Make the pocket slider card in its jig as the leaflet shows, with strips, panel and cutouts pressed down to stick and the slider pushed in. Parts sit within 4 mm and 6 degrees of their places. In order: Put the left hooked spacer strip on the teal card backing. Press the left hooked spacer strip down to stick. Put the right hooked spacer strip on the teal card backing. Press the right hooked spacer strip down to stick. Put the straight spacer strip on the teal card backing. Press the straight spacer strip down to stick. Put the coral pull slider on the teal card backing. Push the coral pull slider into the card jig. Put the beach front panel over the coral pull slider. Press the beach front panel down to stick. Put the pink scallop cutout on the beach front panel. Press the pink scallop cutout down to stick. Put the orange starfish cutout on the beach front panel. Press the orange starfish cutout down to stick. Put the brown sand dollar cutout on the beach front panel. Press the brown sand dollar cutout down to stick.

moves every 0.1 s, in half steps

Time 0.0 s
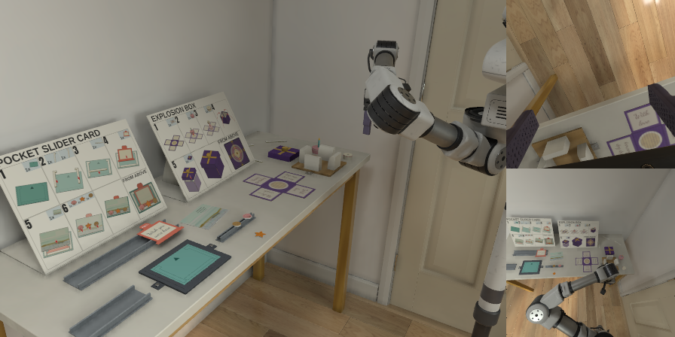C522 R597600586500600500433500425110e580562499

hold
B503499503
B510495510
B520490520
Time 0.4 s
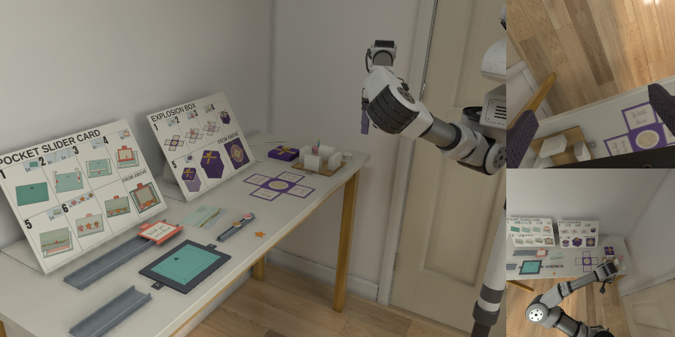C522 R594600587500600500435500424110e580562499

B530484530
B540480539
B547477546
B553475552
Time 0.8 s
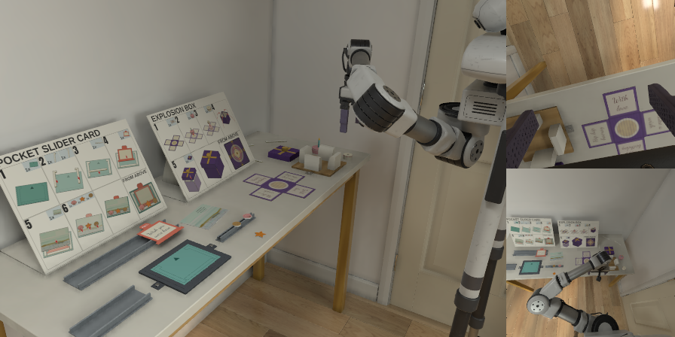C522 R576600592500600500445500417110e573562502

B557474556
B560473559
B561472560
B560472559
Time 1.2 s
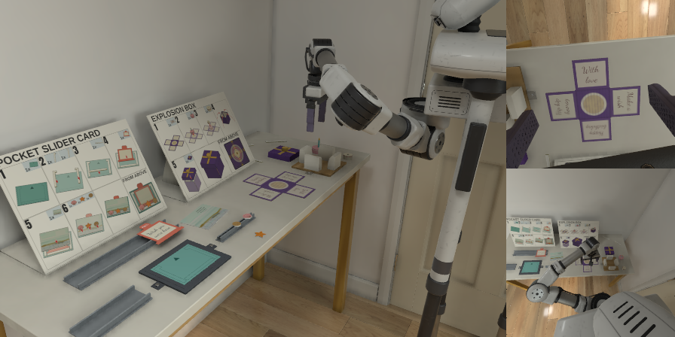C522 R548600594500600500460500408110e561562505

B557473555
B552476551
B545479545
B537482537
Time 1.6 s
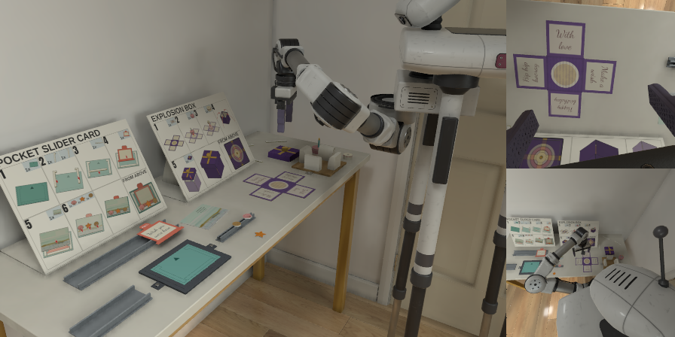C522 R525601592500600500474500403110e550562506

B528486528
B518491519
B508496509
hold
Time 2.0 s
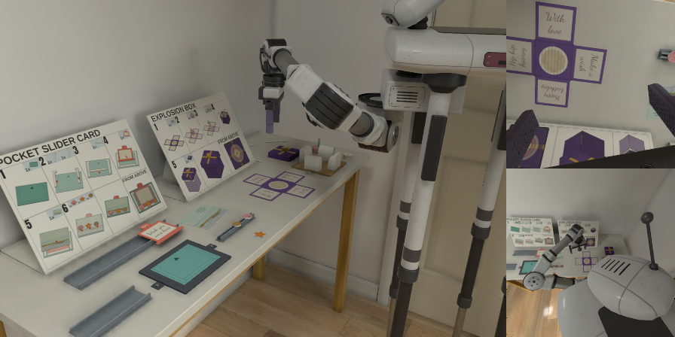C522 R517601590500600500479500402110e546562506

hold
hold
hold
hold
hold
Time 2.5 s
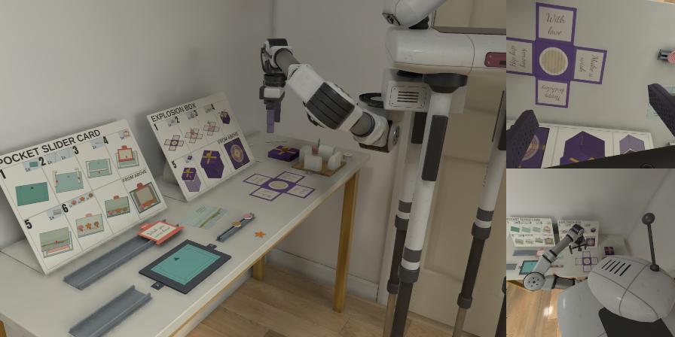C522 R518600590500600500479500402110e546562506

R500504523500490500500
R502508544500478500460
R502510554500470500460e468480537
R502510554500466500460e458496540
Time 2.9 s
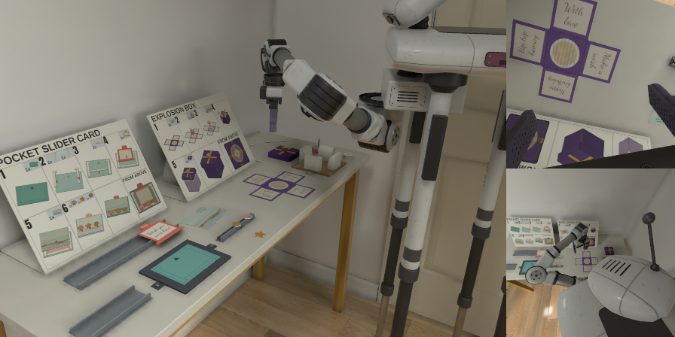C522 R518602599500600500495500400110e542558511

R502510554500464500500e454504541
R502508554501462502500e455506543
R502508554501462502460e458508543
R502510554500464500460e457510546
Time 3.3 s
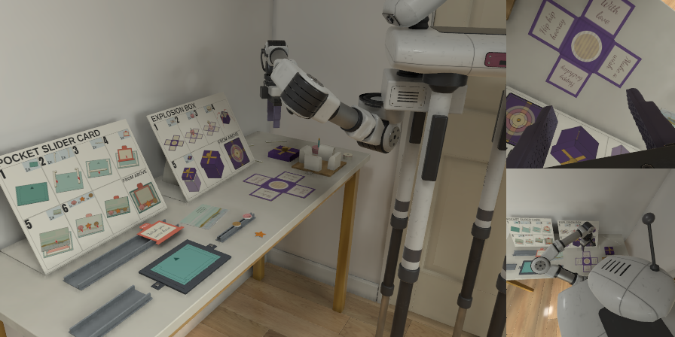C522 R519604611500600500523500403070e532559521

R502510554502464499466e459512548
R502508554503462500500e460512549
R502510554501462502500e461514551
R502510554500464500500e465510553
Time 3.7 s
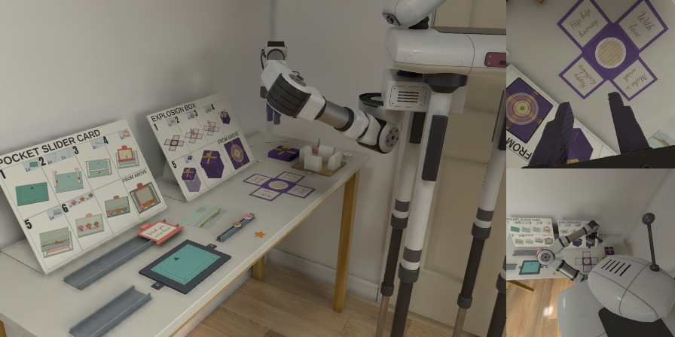C522 R519606623500600500549500413036e523561531

R502510554500464500500e472502552
R502508554501464502500e475502550
R502508554501464502500e474508551
R502510554500462500500e478504550
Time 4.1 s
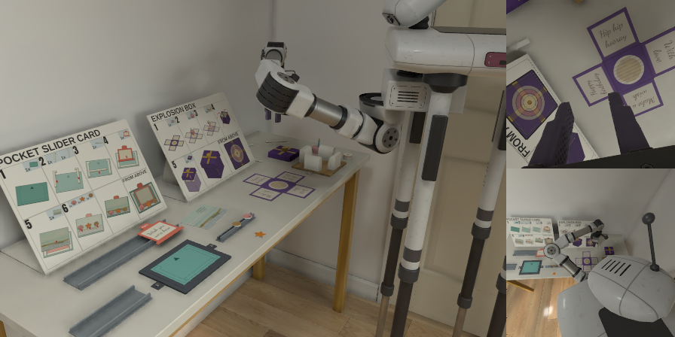C522 R520608634500600500571500429036e518562543

R502510554502462499500e479508552
R502508554503464500500e479514552
R501508553501464502500e485506552
R502510554500464500500e492494552
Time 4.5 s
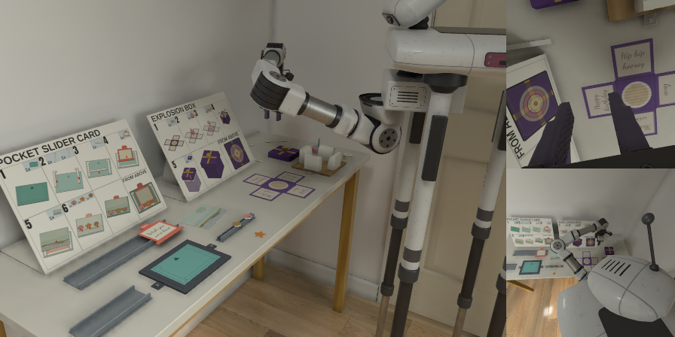C522 R520610646500600500587500452036e514564554

R502510554500464500500e489502554
R502510554500462500500e485516555
R502510554501462502500e491510553
R502510554501464502500
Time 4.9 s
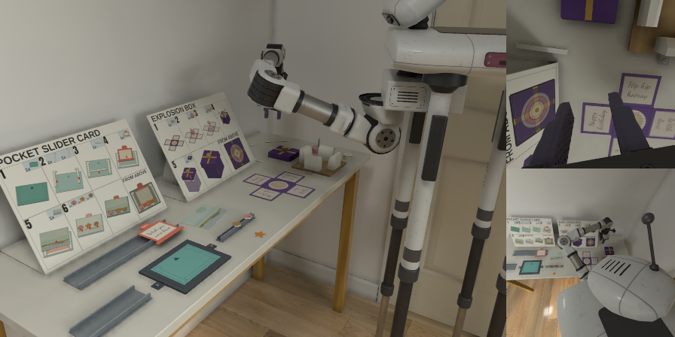C522 R521613658500600500597500478036e511565567

R502508554501464502500
R502508554502464499500
R502508554502464499500
R502508554500462500500e499510554
